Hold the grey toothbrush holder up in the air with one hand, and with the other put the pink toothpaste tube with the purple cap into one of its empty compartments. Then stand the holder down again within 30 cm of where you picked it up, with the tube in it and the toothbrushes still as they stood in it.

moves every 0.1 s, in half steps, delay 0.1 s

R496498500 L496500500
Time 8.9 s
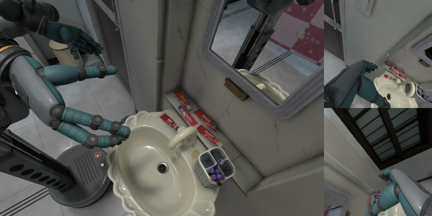C557 R478556289587541528526512404096t515488623i521606624m504606625r487607622l472604602e403552243 L435600371568551447464460416096t515512623i521394624m504394625r487393622l472396602e380599429

Lm500502500
Li498500500m500519499r500511501l500502501
Li496500500m500544485r500542494l502524507
L498498501i495500500m502554462r502563467l506554496
Lm502539457r503549448l507560468
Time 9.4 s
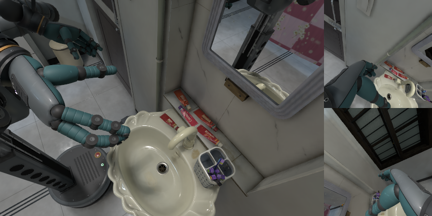C557 R478556289587541528526512404096t515488623i521606624m504606625r487607622l472604602e403552243 L436600371568551447464460416079t515512623i517394624m504440608r488439612l474425609e380599429

Li498500500m502516470l505537455
Ll501510466
Lm500501494l500500486
Lm500500496r500500498l500498495
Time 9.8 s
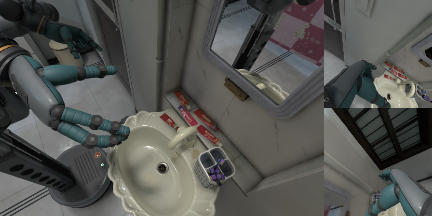C557 R478556289587541528526512404096t515488623i521606624m504606625r487607622l472604602e403552243 L436600371568551447464460416072t515512623i515395624m506456577r490460570l478462563e380599429

Rm500498500 Lm500500497r500499496l500499497
Ri498500500m500481499r500489501l500498501
Ri496500500m500456485r500458494l502476507 Lr500500498
Ri495500500m502446462r502437467l506446496 Lr500500499
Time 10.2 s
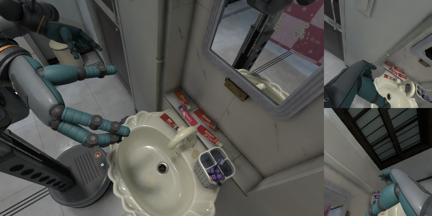C557 R478556289587541528526512404091t515488623i519605624m504582622r487588622l472597606e403552243 L436600371568551447464460416072t515512623i515394624m506456574r490460567l478461560e380599429

Rm502461457r503451448l507440468
Ri498500500m502484470l505463455
Rl501490466
Rm500499494l500500486
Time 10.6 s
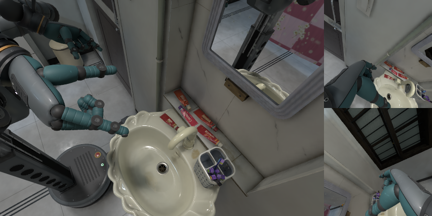C557 R478556289587541528526512404072t515488623i515605624m506544579r490540571l479538566e403552243 L436600371568551447464460416072t515512623i515394624m506456574r490460566l478461560e380599429

Rm500500496r500500498l500502495
Rm500500497r500501496l500501497
L497498499497498499500
Rr500500498 L499496498493496497500
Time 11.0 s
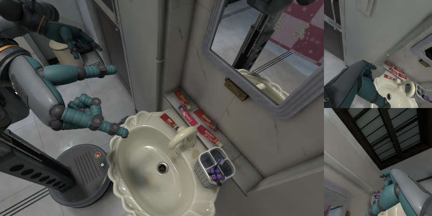C557 R478556289587541528526512404072t515488623i515606624m506544575r490540567l478539560e403552243 L436599371568550447465459416072t515512623i515394624m506456574r490460566l478461560e380599429

Rr500500499 L502494499489492498500e499498503
L502490499483490496500
L503488498481486496500e503496501
L505488497476484496500e503494501
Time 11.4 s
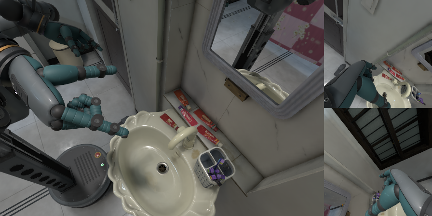C557 R478556289587541528526512404072t515488623i515606624m506544574r490540566l478539560e403552243 L437597371574542447470450418072t515512623i515394624m506456574r490460566l478461560e381599428

L505486497471482495500e504494495
L507482496467478493500e507494496
L508482497462476493500e505494497
L508482497461474494500e506494498
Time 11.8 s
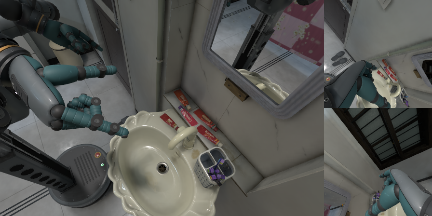C557 R478556289587541528526512404072t515488623i515606624m506544574r490540566l478539560e403552243 L439594370582528451479435427072t515512623i515394624m506456574r490460566l478461560e382597428

L508480497456474494500e507490493
L508480497454472494500e505488497
L508480497449470494500e507488493
L507482496447468495500e510490494
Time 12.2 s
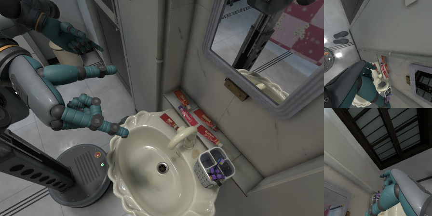C557 R478556289587541528526512404072t515488623i515606624m506544574r490540566l478539560e403552243 L443588369593508465490411455072t515512623i515394624m506456574r490460566l478461560e384595426

L505484497445468495500e505486497
L505484497443468496500e504486495
L502484496441468497500e507488493
L503486493440468498500e509490492
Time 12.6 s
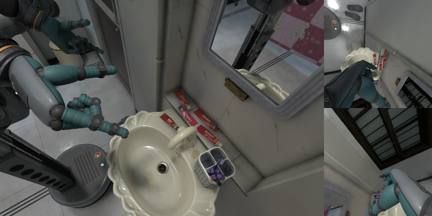C557 R478556289587541528526512404072t515488623i515606624m506544574r490540566l478539560e403552243 L445584369599495489495400494072t515512623i515394624m506456574r490460566l478461560e386591425

L503490493438468499500e508488490
L502490492438468499500e506486494
L500492488439468501500e507484493
L499494487437470502500e508488490
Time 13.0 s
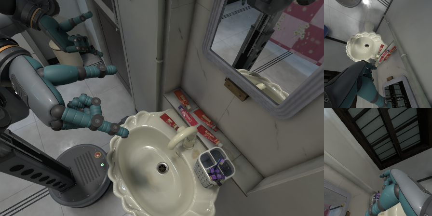C557 R478556289587541528526512404072t515488623i515606624m506544574r490540566l478539560e403552243 L446582368599497516491408539072t515512623i515394624m506456574r490460566l478461560e387588423

L499494487440472502500e506490494
L498494485441474504500e505486492
L497496483441474504500e505488492
L495496482444474505500e506488491
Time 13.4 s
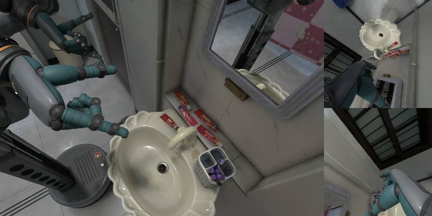C557 R478556289587541528526512404072t515488623i515606624m506544574r490540566l478539560e403552243 L446582365593513534482434573072t515512623i515394624m506456574r490460566l478461560e389585422

L497496481447476505500e508492490
L497498481451480505500e505492492
L494496480454480505500e504490495
L495496482457482506500e502490496
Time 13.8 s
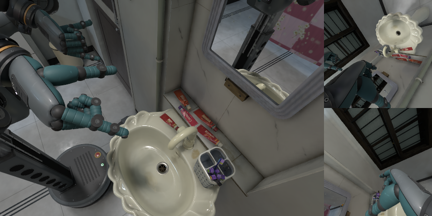C557 R478556289587541528526512404072t515488623i515606624m506544574r490540566l478539560e403552243 L446582361585532541470464589072t515512623i515394624m506456574r490460566l478461560e390583420

L495496482461484506500e502492496
L497496483464486504500e502494496
L497496483469488503500e504496495
L496496486474490504500e504496495
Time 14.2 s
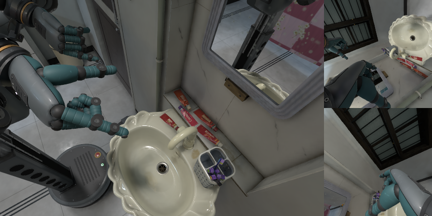C557 R478556289587541528525512404072t515488623i515606624m506544574r490540566l478539560e403552243 L445582357579547540461488591072t515512623i515394624m506456574r490460566l478461560e390581419

L495496489479492504500e502496496
L496498493483494503500e502500496
L497498495489496502500e502500499
L496498498493498500500
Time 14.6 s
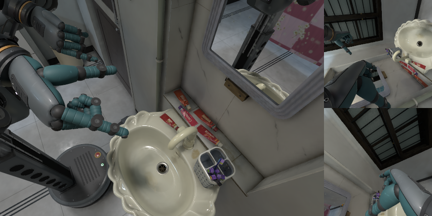C557 R478556289587541528526512404072t515488623i515606624m506544574r490540566l478539560e403552243 L445582355576554537457499590072t515512623i515394624m506456574r490460566l478461560e391580418

hold
hold
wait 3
L494498502
hold
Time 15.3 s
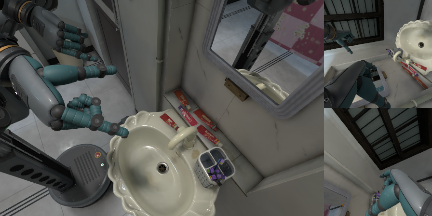C557 R478556289587541528526512404072t515488623i515606624m506544574r490540566l478539560e403552243 L445582355576554536457500590072t515512623i515394624m506456574r490460566l478461560e391580418

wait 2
R497500502
R499504506504498502500
R500512512510496505500e504502500
R503522519517492508500e503504498
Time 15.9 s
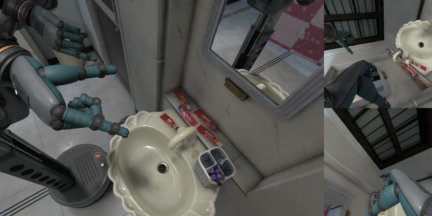C557 R478557290586542530526515405072t515488623i515606624m506544574r490540566l478539560e404552243 L445581355576554536457500590072t515512623i515394624m506456574r490460566l478461560e391580418

R504530528525488513500e508506497
R503536538533486519500e511510495
R501542547544486524500e512510497
R497542556552486526500e513512494
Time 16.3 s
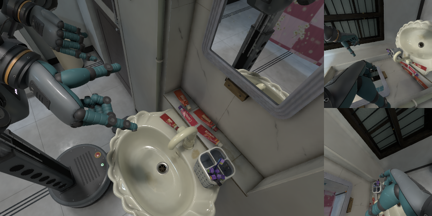C557 R480565298577543547531538413072t515488623i515606624m506544574r490540566l478539560e405554242 L445582355576554536457500590072t515512623i515394624m506456574r490460566l478461560e391580418

R494540565561486530500e513514494
R488532571570488536500e516518495 L496500500
R486520575578492541500e519520493
R487504577585496545500e520520494
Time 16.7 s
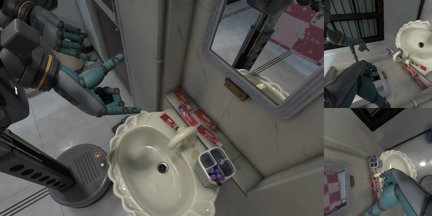C557 R478573314563529572523582447072t515488623i515606624m506544574r490540566l478539560e408558241 L445582355576554536457500590072t515512623i515394624m506456574r490460566l478461560e391580418

R489488573592502548500e519522493
R496470564597508552500e522524493
R506454551600514557500e522526493
R523444533602518564500e523526495
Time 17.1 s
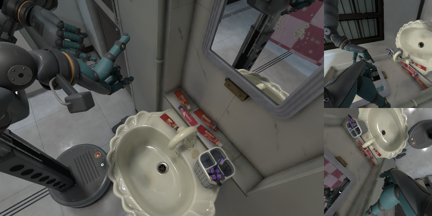C557 R478567329562496579487598516072t515488623i515606624m506544574r490540566l478539560e412562240 L445581355576554536457500590072t515512623i515394624m506456574r490460566l478461560e391580418

R542438514602524568500e524526497
R561442492601528571500e524528497
R575456469600532572500e524532497
R587472450595536572500e521530496
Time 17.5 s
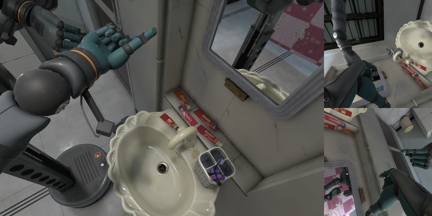C557 R491554329583480552459541581072t515488623i515606624m506544574r490540566l478539560e416568239 L445582355576554536457500590072t515512623i515394624m506456574r490460566l478461560e391580418

R593492437591540573500
R593518427586542573500
R587542421580542570500
R577560420573540567500
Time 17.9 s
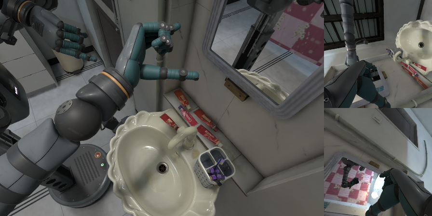C557 R512557313598508517487460591072t515488623i515606624m506544574r490540566l478539560e420573238 L445582355576554536457500590072t515512623i515394624m506456574r490460566l478461560e391580418

R566574425567540564500e517526501
R552584432557540561500e518524503
R535588440550536556500
R522586448543534549500
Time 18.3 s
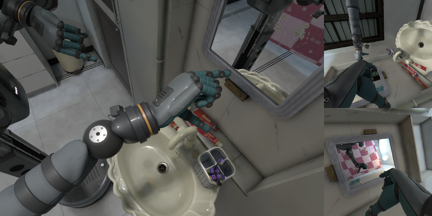C557 R526576296587550503539428557072t515488623i515606624m506544574r490540566l478539560e423577239 L445581355576554536457500590072t515512623i515394624m506456574r490460566l478461560e390580419

R511578458537530543500
R503568467528526537500
R499556477521520529500e511518502
R497542483516514521500
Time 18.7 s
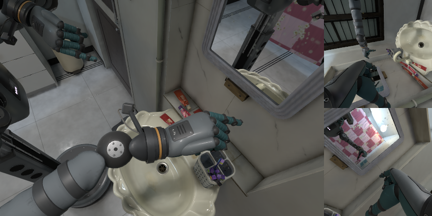C557 R528594287568573503571434526072t515488623i515606624m506544574r490540566l478539560e424579239 L445582355576554536457500590072t515512623i515394624m506456574r490460566l478461560e390580419

R494524490509510514500
R495508496
R496500500
hold
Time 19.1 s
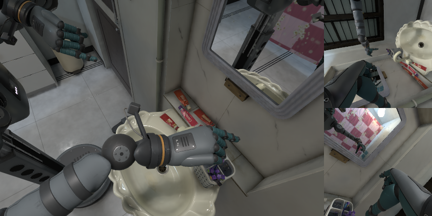C557 R528599285561579504577439517072t515488623i515606624m506544574r490540566l478539560e425580239 L445582355576554536457500590072t515512623i515394624m506456574r490460566l478461560e390580419

hold
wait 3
R494496502
R491496501
hold
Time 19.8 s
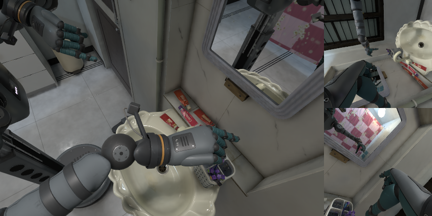C557 R528598285562579503577439517072t515488623i515606624m506544574r490540566l478539560e424580239 L445582355576554536457500590072t515512623i515394624m506456574r490460566l478461560e390580419

hold
hold
R496512519500496504500t500505501i500496501 L498502501t500495501i500504501
R492526540501492509500t500510502i500490502 L501504502t500490502i500510502
R488542560499490513500t500512501i500489501 L505506504t500488501i500511501
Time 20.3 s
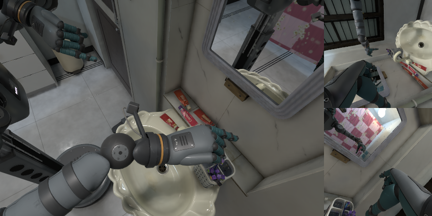C557 R527600288560580505578441519067t515491624i515602625m506544574r490540566l478539560e427582240 L445582355576554536457500590067t515509624i515398625m506456574r490460566l478461560e391581419

R488550574498486515500t500513500i500487500 L505508504t500487500i500513500
R487556581499484517500t500510500i500489500 L507508503t500490500i500511500
R487558581499484517500t500511500i500488500 L508508505t500489500i500512500
R486556582499484517500t500512500i500488500 L509510504t500493500i500506500
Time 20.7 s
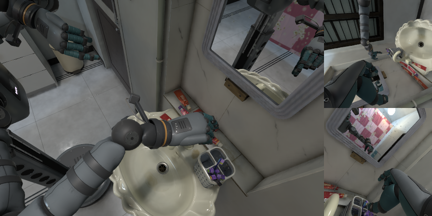C557 R526611302550586509582449527046t515505625i515588625m506544574r490540566l478539560e434596244 L447583355576555536457500590046t515495625i515412625m506456574r490460566l478461560e391582419

R485554585497484518500t500511500i500489500 L509512504i500504500m500500499r500500499l501500499
R485556585497484518500t500509500i500495500 L509512504t500501500m501500500r500501500l501500500
R487556584499484517500t500502500i500497500 L510512505t500497500i500504500m500501500
R487558581499486517500t500502500 L510512505m500500501
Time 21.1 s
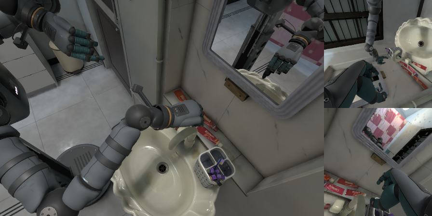C557 R523626323534593514585463539025t515519625i515575625m506544574r490540566l478539560e445612260 L450586356576554536457500590036t515489625i515420625m507456574r490460566l479461560e391585419

R487558581499486517500t500502499i500496499l501500499 L509512504t500496500
R489558580499484517500t500507499i500491499m500500498r500500498l501500498 L509510504t500499500i500502500r500499500
R494558577498486515500t500502500i500498500m500499500r500500499l501500500 L509510504t500493499i500508499m500500498r500499498l500500499
R500562568500488514500t500499500i500503500m500500501r500500501l500500501 L508510502t500499500i500502500m500500499r500499500
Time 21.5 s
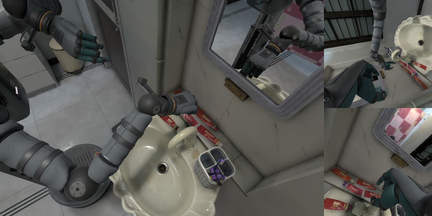C557 R521639341519597516584476549018t515523624i516569625m506544573r490540565l479539559e450619275 L453589357576554536457500590030t515485625i515423625m506456575r490460566l479461560e391587419

R505564561500490512500m500500501r500500501l500500501 L506508501t500499500i500498500
R510566553501490509500t500498500 L504506502m500500501r500500501
R514564548500492507500 L504504502l500500501
R514550536499494506500 L501504502
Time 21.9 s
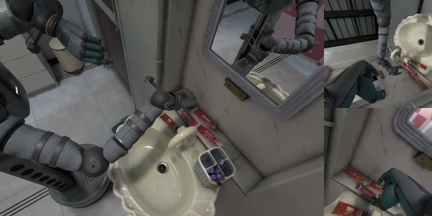C557 R523654355508598517581483556022t515521624i516573625m506543574r490540566l479539560e452622288 L455591358576554536457500590028t515483624i515423625m506456574r490459566l479461559e391589419

R509536525500496504500 L500504500
R503518512
hold
L496498500
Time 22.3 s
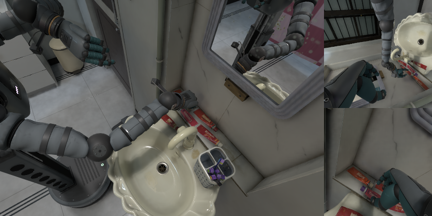C557 R525661359505598517580486558023t515521624i516573625m506543574r490540566l479539560e452622294 L456592358576554536457500590028t515483624i515423625m506456574r490460566l479461560e391589419

hold
R497502499
R502520503
R507540507497500499500
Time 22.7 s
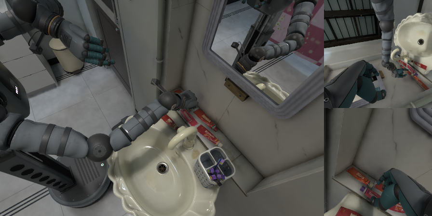C557 R525662359505598517580486558023t515521624i516573625m506543574r490540566l479539560e452623295 L456592358576554536457500590028t515483624i515423625m506456574r490460566l479461560e391589419

R513552509
R514558508
R508550505
R499534503
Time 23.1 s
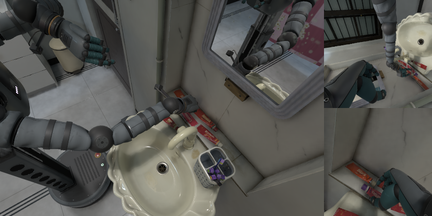C557 R529675361505599516580487558023t515521624i516573625m506543574r490540566l479539560e451623304 L456592358576554536457500590028t515483624i515423625m506456574r490460566l479461560e391589419

R498524501
R496520500i499500501
R494510499
R494502499t500503500i500499500
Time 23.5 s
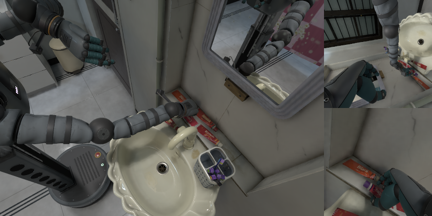C557 R530680361505599516580486558023t515520624i515573625m506543574r490540566l479539560e451622308 L456592358576554536457500590028t515483624i515423625m506456574r490460566l479461560e391589419

R496496500t500505500i500494500
hold
R495496503t500504500i500495500
Rt500504500i500494500
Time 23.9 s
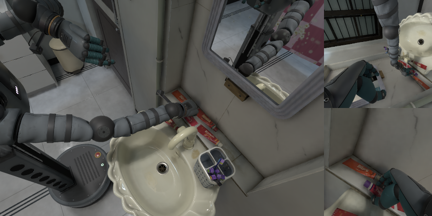C557 R530681362505599516580486558017t515524624i515569626m506543574r490540566l479539560e451621310 L456592358576554536457500590028t515483624i515423625m506456574r490460566l479461560e391589419

Rt500499500i500498500
R494498499t501505499i501494498m500500499r500500499l500500499
Rt501510498i501489497m500500497r500500497l500500497
Rt501515496i502486496
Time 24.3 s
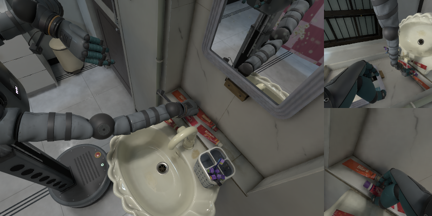C557 R530680362505599516580486558015t515524624i516566625m506543574r490540566l479539559e451620311 L456592358576554536457500590028t515483624i515423625m506456574r490460566l479461560e391589419

Rm500500497r500500497l501500497
Rt501515496m500500497r500500497
R494492499m500500497r500500497l501501498
R493472500m500500497r500500497l500501498 L499502498
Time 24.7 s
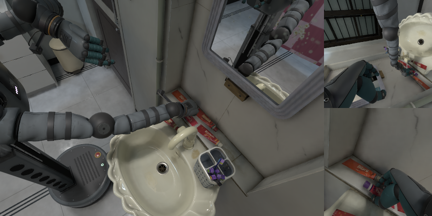C557 R530681362505599516580487558013t515526624i516564625m506543569r490540562l479539556e451621311 L456592358576554536457500590028t515483624i515423625m506456574r490460566l479461560e391589419

R492448498502500499500m500500497r500500497l500500498 L500504496
R484432493504500502500m500500497l500500498 L500504493
R475422490508502505500i501488496m500500497r500501498l500501498 L500504493
R463414486518502510500e506498435 L502506492
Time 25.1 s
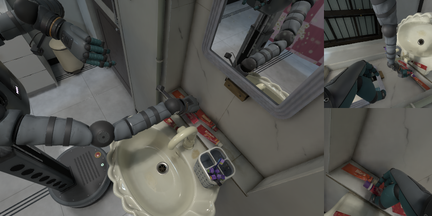C557 R529669361504598518581486557012t515527624i516565625m506544566r491540558l479540553e452622299 L457593357576554536457500590028t515483624i515423625m506456574r490460566l479461560e392590418

R450408484527502516500m500501498r499501498l500501499 L504508491
R443408481531502519500 L505508490e504500495
R443408481532502520500 L507510489
R447416484532502520500m500501499r500502499l500501499 L506510487
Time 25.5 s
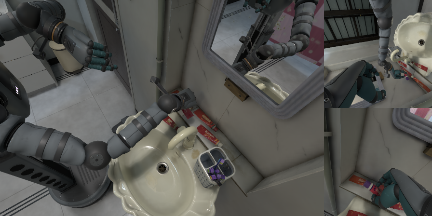C557 R518650358495593537584484552013t515527624i515565625m506544563r490541557l478541552e451622283 L459595354576554536457500590028t515483624i515423625m506456574r490460566l479461560e394590416

R450424484532502520500 L508512486
R454438484532502520500 L509512485
R459452483531502519500 L509512485
R463466483528502518500 L508514483
